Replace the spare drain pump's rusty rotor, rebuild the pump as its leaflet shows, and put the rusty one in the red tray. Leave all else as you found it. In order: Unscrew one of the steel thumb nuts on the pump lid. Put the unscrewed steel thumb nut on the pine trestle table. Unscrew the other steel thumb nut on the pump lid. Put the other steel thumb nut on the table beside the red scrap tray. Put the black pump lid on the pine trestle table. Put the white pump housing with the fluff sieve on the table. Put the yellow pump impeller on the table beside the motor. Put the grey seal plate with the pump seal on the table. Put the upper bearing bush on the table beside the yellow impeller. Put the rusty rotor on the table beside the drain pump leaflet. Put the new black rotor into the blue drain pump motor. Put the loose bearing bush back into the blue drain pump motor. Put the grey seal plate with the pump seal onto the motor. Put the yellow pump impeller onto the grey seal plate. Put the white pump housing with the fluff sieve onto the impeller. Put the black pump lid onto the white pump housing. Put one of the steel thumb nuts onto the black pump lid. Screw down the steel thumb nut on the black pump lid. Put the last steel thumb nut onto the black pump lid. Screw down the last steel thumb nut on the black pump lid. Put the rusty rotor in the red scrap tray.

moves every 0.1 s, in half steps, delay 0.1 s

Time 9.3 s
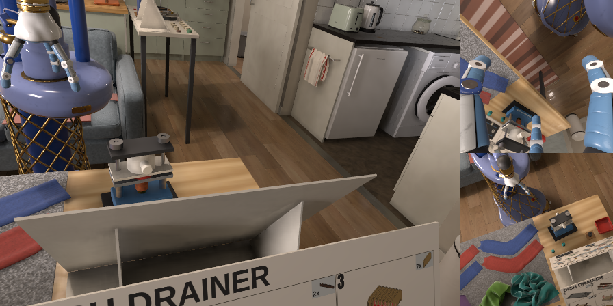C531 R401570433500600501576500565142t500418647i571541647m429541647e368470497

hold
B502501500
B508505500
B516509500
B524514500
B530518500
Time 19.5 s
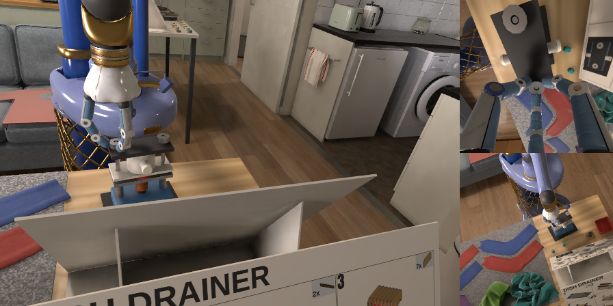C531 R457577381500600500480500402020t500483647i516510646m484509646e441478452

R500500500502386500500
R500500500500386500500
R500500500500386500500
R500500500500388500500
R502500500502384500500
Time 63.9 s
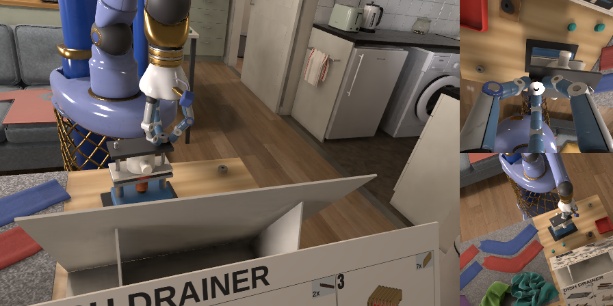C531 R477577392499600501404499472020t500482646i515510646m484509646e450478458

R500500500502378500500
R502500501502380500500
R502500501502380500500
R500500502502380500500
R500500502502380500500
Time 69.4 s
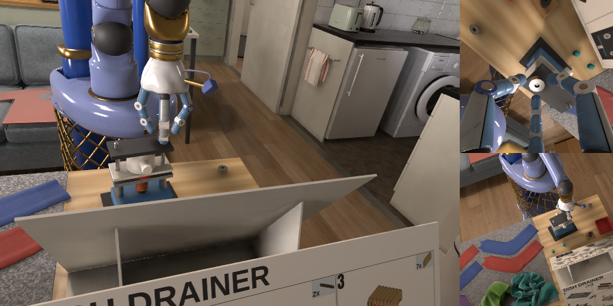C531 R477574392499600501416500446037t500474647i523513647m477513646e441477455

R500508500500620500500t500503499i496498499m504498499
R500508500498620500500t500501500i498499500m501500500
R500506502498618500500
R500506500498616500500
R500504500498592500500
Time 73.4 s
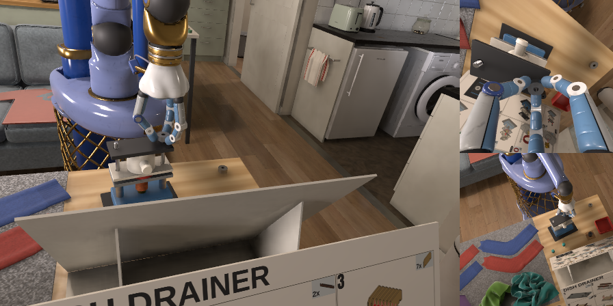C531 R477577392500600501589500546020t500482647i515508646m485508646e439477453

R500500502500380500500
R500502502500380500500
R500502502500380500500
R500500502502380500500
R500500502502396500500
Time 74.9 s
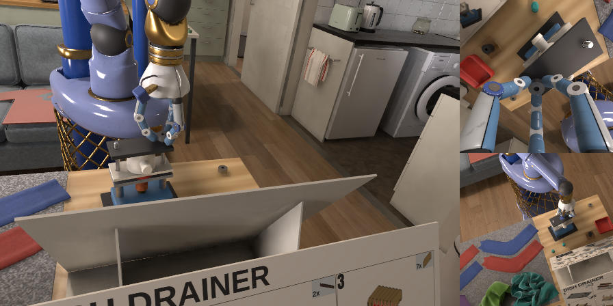C531 R477576392499600501430499572020t500482647i516509647m485509646e422482441

R500500502500554500500t500499500i501500500m499500500
R500500502500596500500i501501500m499500500
R500496502500616500500t500498500i501502500m498500500
R500492500498622500500t500498500i501502500m498501500
R498490500498622500500t500496500i504503500m496502500
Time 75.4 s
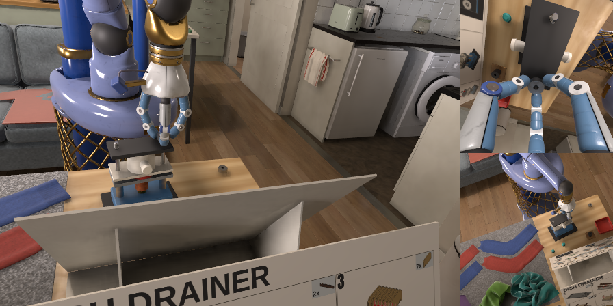C531 R477576392499600501494499600024t500479647i518510647m484509646e424481443

R500492500498618500500t500494499i505503499m494503500
R500494500500620500500m495503500
R500494498500620500500t500498500i502502500
R500498500498620500500
R500500500498618500500
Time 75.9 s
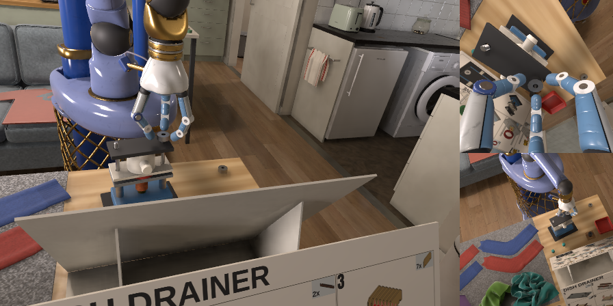C531 R477574392499600501592500540037t500473647i523513647m478513646e431478449

R500500500500620500500
R500498500500620500500
R500498500500620500500
R500500500498618500500
R500500500498620500500
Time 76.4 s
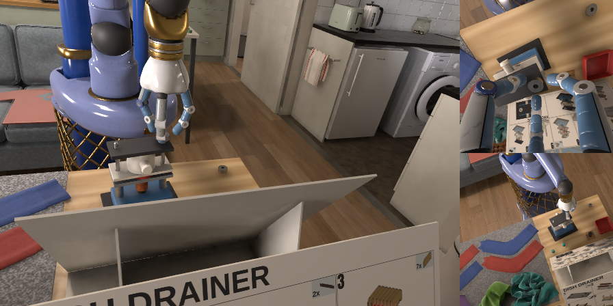C531 R477574392499600501577501436037t500474647i523513647m478513646e435477452

R500500500500620500500
R498500500500620500500
R500500500500620500500
R500498500498620500500
R500498500498618500500
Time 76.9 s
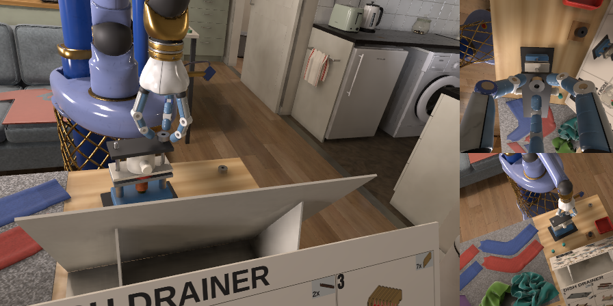C531 R477574392499600501476501403037t500474647i523513647m478513646e439477454

R500500500498618500500
R500500500498620500500
R500502500500620500500
R500506500500620500500t500502500i498499500m501499501e507500502
R500508500498618500500t500504499i495497498m504498499
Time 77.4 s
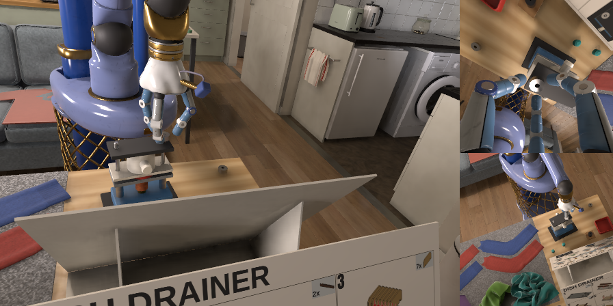C531 R478575392500600501402500478036t500474647i523513647m478513646e442477455

R498508500498620500500t500501500i498499500m501499500
R500506502498620500500
R500506500498616500500t500499500
R500504500500590500500i501500500
R500502500500560500500
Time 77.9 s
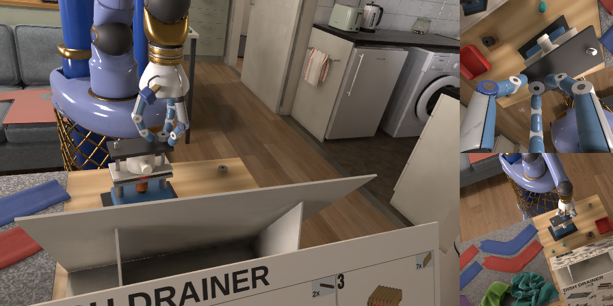C531 R477577392500600501426499567033t500475647i521512647m479512646e445477456

R500500500500546500500
R498500500500544500500e540506519
R500500500500544502500e575516535
R504496501498532500500t500505500i496498500m504498500e568516533
R501496498498518500500
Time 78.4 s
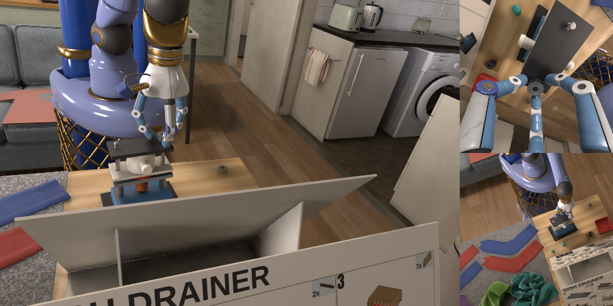C531 R478577392499600502461498592033t500475646i521512647m479512646e454479460

Ri496498500
Rt500505500i496498500m504498500
Rt500505500i496498500m504498500
Rt500499500i499500500
Rt500502499i497498499m502499499
R500500502500470500500t500506497i493495496m506496497
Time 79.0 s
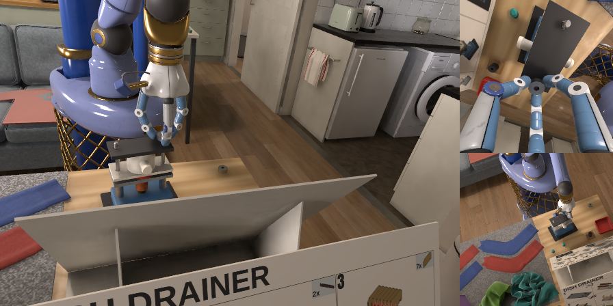C531 R477577392499600501466499594023t500481647i517510647m484509647e458480462

R500500500500422500500t500510496i489493494m510494495
R500500500502390500500t500508497i491494495m508496496
R500500500502380500500t500508496i490493495m509495495
R500500500500380500500t500509496i489492494m510494495
R500500500500378500500t500510496i488491494m511493494
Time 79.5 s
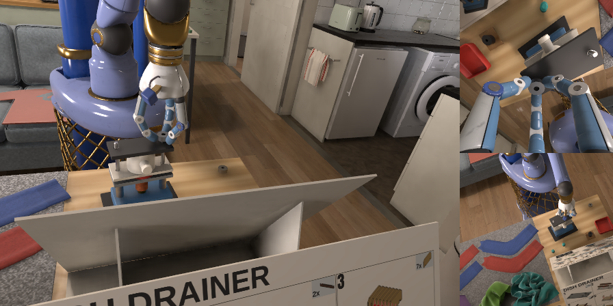C531 R477577392499600501413499550020t500482646i516510646m485509646e454479461

R500500500502378500500
R500500500502378500500
R500500502502380500500
R500500502502378500500
R500500500502378500500
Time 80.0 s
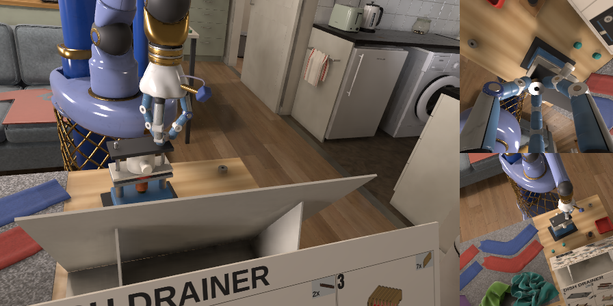C531 R477577392499600501424500435020t500483646i516510646m485509646e448478458

R500500500502380500500i489490493
R500500502502380500500
R500500502502380500500
R500500502502378500500
R500500502502378500500
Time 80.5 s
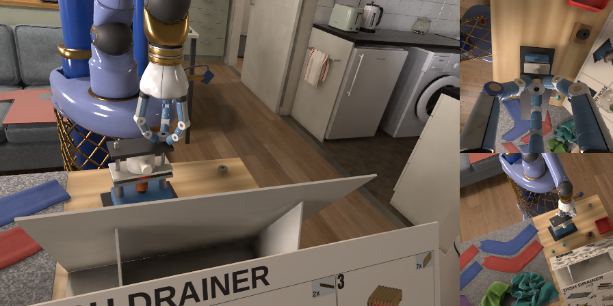C531 R477576392499600501515501401020t500483646i515510646m485509646e445477456

R500500502502378500500i490489494
R500500502502380500500
R500500502502380500500
R500500502500380500500
R500500502500378500500
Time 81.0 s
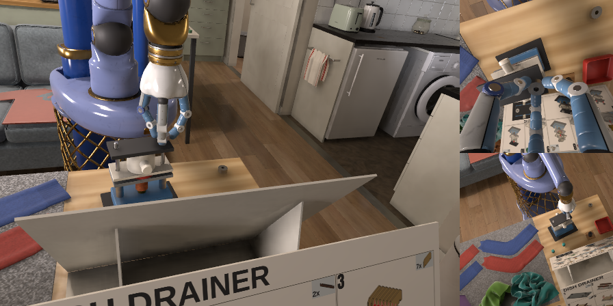C531 R477576392499600501598501481020t500482647i515510646m484508646e440477454

R500500502502378500500
R500502502502380500500
R500502502502380500500i491490495m512495494
R500500502500378500500
R500502500500378500500
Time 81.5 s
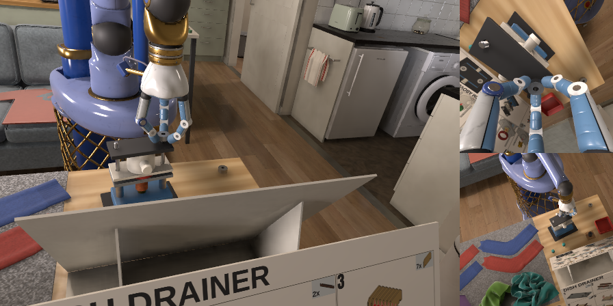C531 R478576392500600501560500580020t500482647i516509646m485508646e437477452

R498502500502378500500
R498502500502382500500
R500502500500398500500i489492494m509493495
R500502500500426500500
R500502500502444500500e487504489
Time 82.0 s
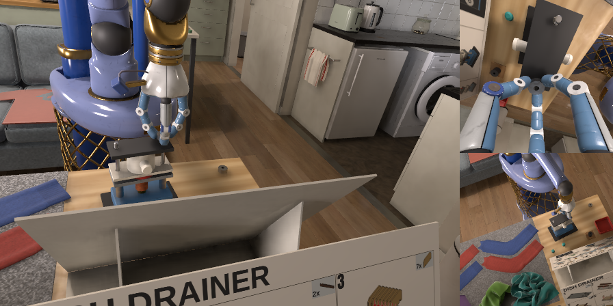C531 R478576392500600500463499593020t500482647i517508647m486509645e433478449

R500504500502450501500e457514465
R500506500502452500500e427526444
R500502498500468498500i488492494m508493496e438524456
R500502500500486498500
hold
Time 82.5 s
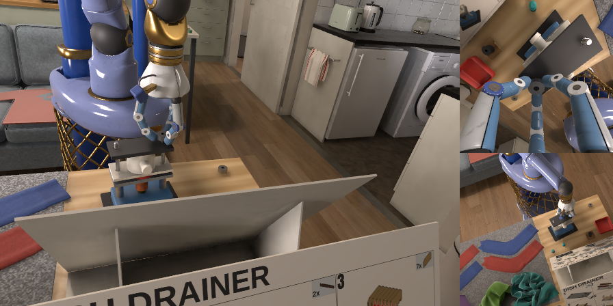C531 R477576392499600501431499573020t500482647i517508647m486509646e422481442

hold
R502488500e493502498
R509474504500508500500t500511495i488492494m508492495e491502498
R537476518500522500500
R567488531500538502500
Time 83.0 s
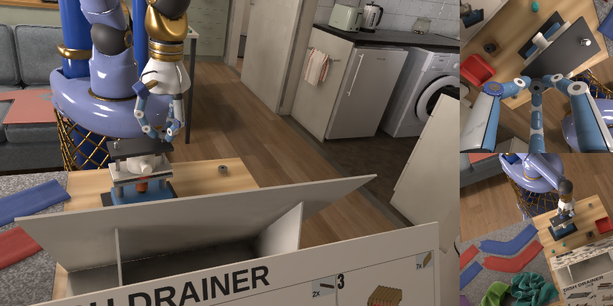C531 R479573392500600500433500574020t500482647i517508647m486509646e421482441

R590512542500550502500
R598536548500558500500
R598554548500556500500
R595566545498554500500
R584578539498548500500
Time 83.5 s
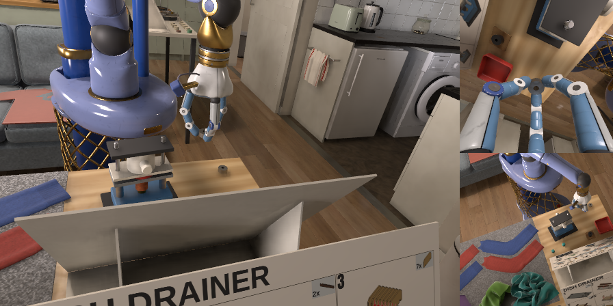C531 R503581404498600501474498596020t500482647i516509647m485508646e440486437

R575588535498542499500
R559602529500534498500
R545608522500526498500
R523598511498514499500
R507578504498506499500
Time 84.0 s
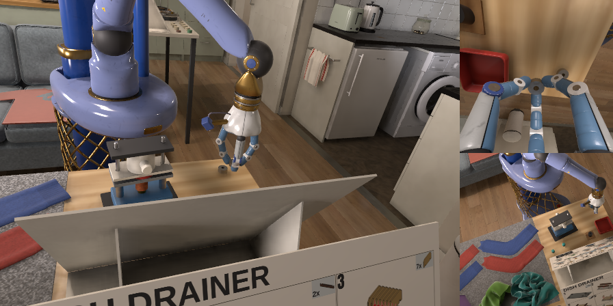C531 R519606412498600502506499600020t500482647i516509647m485508646e457499431

R500552500
R500530500
R498512499
hold
hold
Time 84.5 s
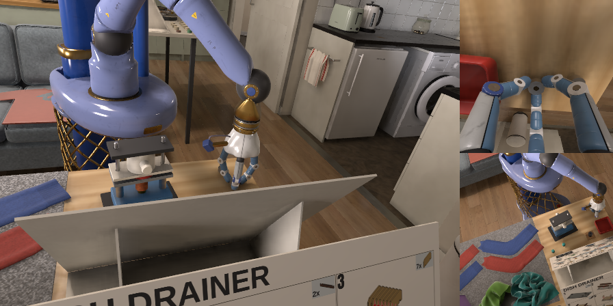C531 R520615412498600501507500600020t500482646i516509646m485508646e459502430

Rt500505498i494496497m504496498
Rt500499500i499500500m501500500
Ri501500500m499500500
Rt500498500i502501500m498501500
Rt500498500i502501500m497501500
Rt500497500i503502500m497502500
Rt500494501i505503501m494503501
Rt500493501i506504501m493504501
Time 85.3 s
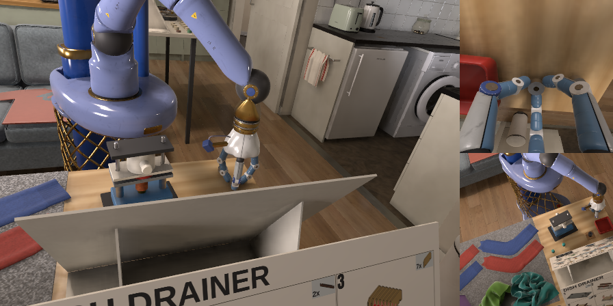C531 R520616412499600500507500600024t500480645i518510645m484510645e459502430

Rt500492502m493504502
Rt500493502i506504502m493504502
Rt500493502m493504503
R498502499t500496501i503502501m496502502
R498494500t500503499i496498498m503498499
R500480500t500509498i490494496m509495497
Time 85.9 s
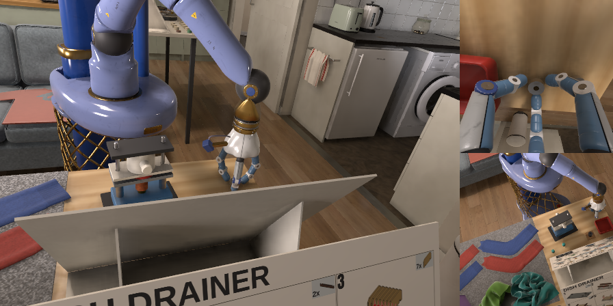C531 R520615412499600500507500600034t500474646i522513646m479512646e459502430

R497452497500502500500t500506498i492495497m507496497
R490420494500504500500t500491501i507504501m493504501
R479400491500508500500t500476502i522513503m478513503
R467394483500516500500t500473502i526515503m474515503
R453400476502524500500
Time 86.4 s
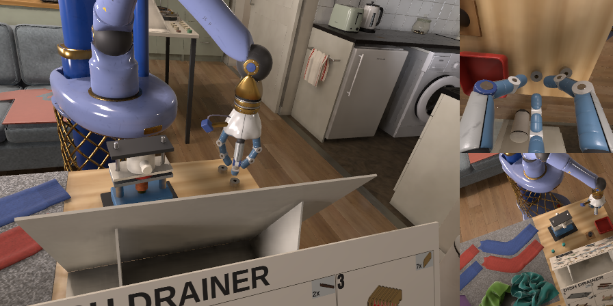C531 R517597411499600500512500599049t500465647i527516646m473516646e450491436

R437410468502532501500
R423422461500538502500
R413434457500542500500
R407446455500546500500
R401458450500548502500
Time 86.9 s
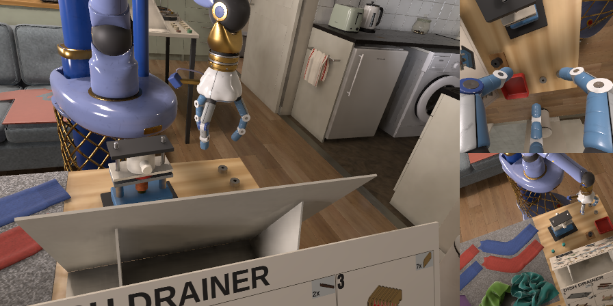C531 R500578403499600500539500592080t500452647i541524647m459524647e439482444

R399468449500550502500
R397478449500550500500
R397488451500548500500
R402496452500548502500
R420504460500540502500
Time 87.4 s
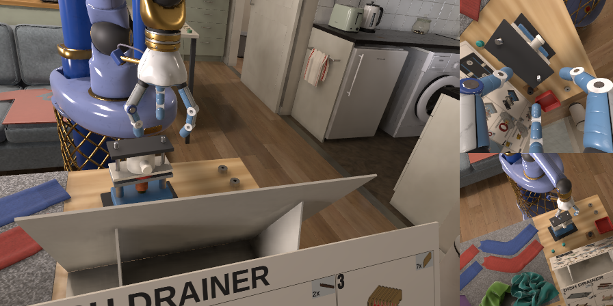C531 R471570388500600501579500562080t500452647i541524647m459524647e428477450

R446508474500526500500
R472508486500514500500
hold
R500502498
hold
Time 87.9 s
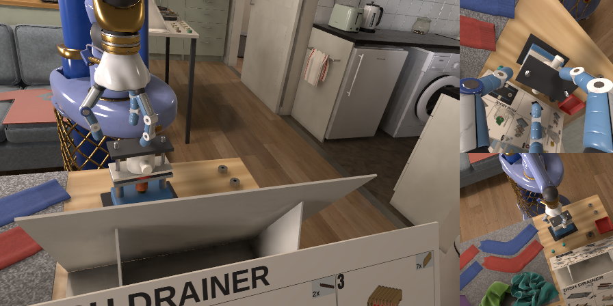C531 R461571383500600501588499547080t500452647i541524647m459524647e426478448

hold
R498508500
R499520502498502500500
R498532500
R500536500500502500500
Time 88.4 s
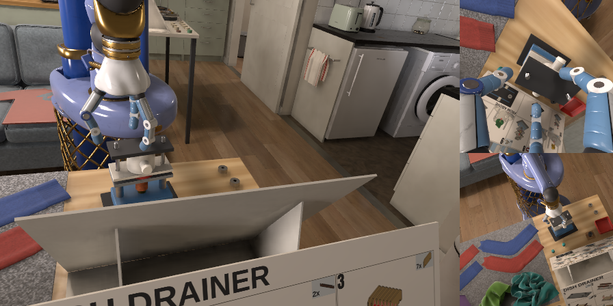C531 R461575383500600500589500546080t500452647i541524647m459524647e426478447

R500530500
R500522502
R500512502
hold
hold
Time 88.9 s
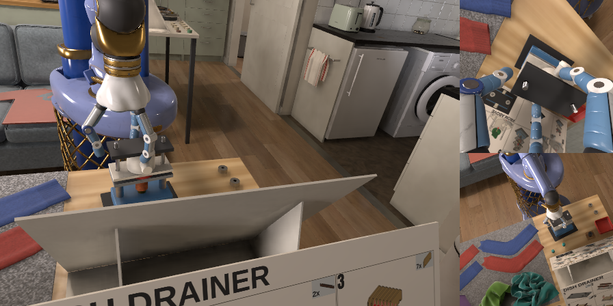C531 R461581383500600501589500546080t500452647i541524647m459524647e426479445

Rt500503500i498498500m502499500
Rt500505500i496497500m504497500
Rt500505500
Rt500505500i496498500m504497500
Rt500505500i496498500m505498500
Rt500505500i495498500m505498500
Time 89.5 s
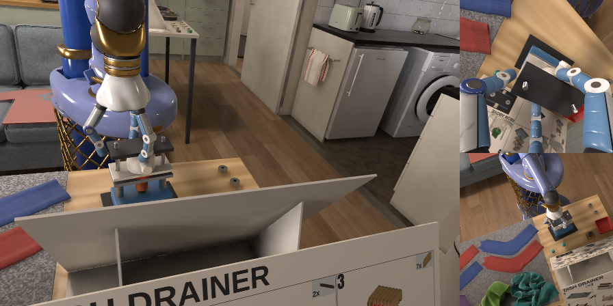C531 R461581383500600501589500546069t500458647i537521647m463521647e426479445

Rt500506500i495498500m505498500
Rt500502500i500501500m500500499
Rt500504499i494497499m506497499
Rt500508498i488493497m512493497
Rt500511497i484490496m517491496
Rt500511497
Ri485492496
Rm515493496
hold
R500496500
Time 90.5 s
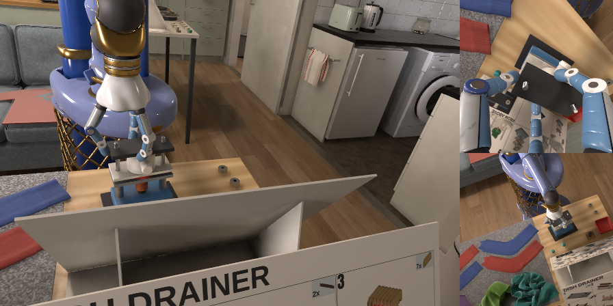C531 R461581383500600501589500546062t500463646i535519647m466519647e426479445

R500480500
R500460500
R505432505500504500500
R515412513500512500500
R541430531500532500500i484493496
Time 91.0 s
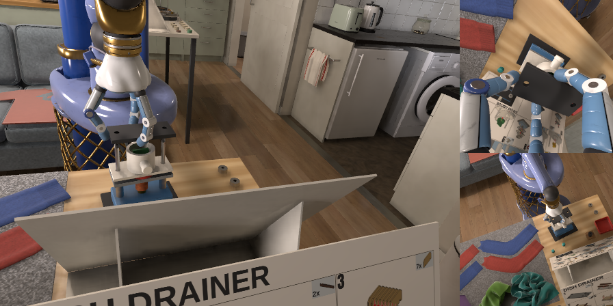C531 R463567384500600500591500542061t500463646i535519647m466519647e427476451

R564468550500552500500
R579512563502566500500
R585540570500572500500
R585560570500574500500
R582566566500572500500
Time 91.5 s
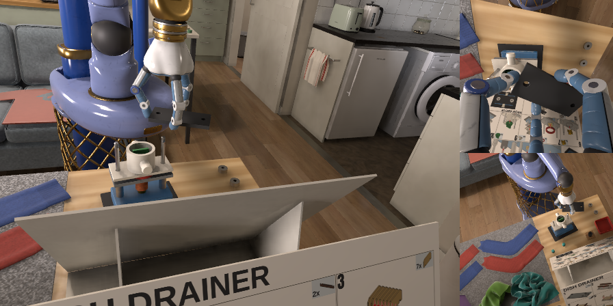C531 R480569399499600500600501492061t500463646i535520647m466519647e432475457

R580574565500568498500
R577578563500564498500
R572584561500564498500
R570586557500562498500
R567590556500558498500
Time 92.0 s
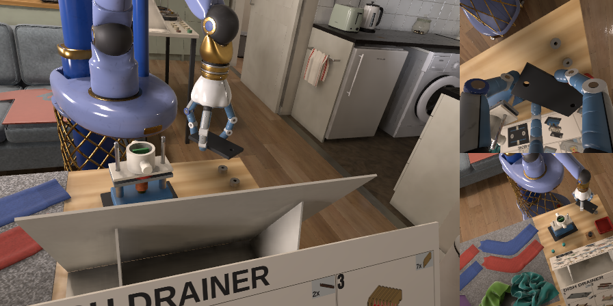C531 R500590416498600500576502436061t500463646i535520647m466519647e445479453

R561592549500552498500
R541582533500536498500
R521566518500520498500i484494496m516494496
R507544504
R502530501
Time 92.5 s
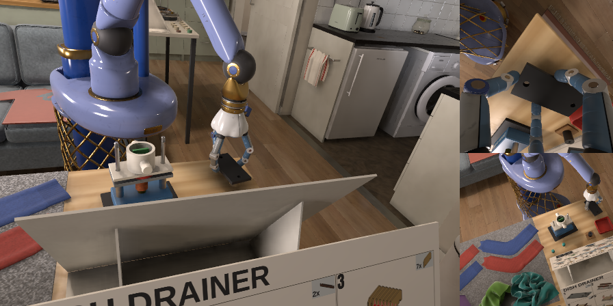C531 R512612425498600501550502414061t500463646i535520647m466520647e463489449

R500514500500500498500
hold
hold
Rt500505499i492497498m508497498
Rt500499500i499500500m500499500
